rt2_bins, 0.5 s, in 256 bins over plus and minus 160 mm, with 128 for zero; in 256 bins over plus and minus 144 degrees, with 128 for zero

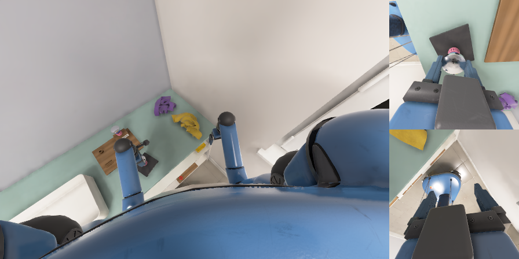R 392 -241 157, 0 0 -100, 0 -100 0, 94. L 404 241 99, 1 -1 -100, 96 29 0, 54. Base. Camera 94 -16 889, 48 -12 -87, -24 -97 0

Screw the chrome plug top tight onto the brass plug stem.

0 128 128 128 128 128 128 0 128 128 128 128 128 75 130 128 128 128
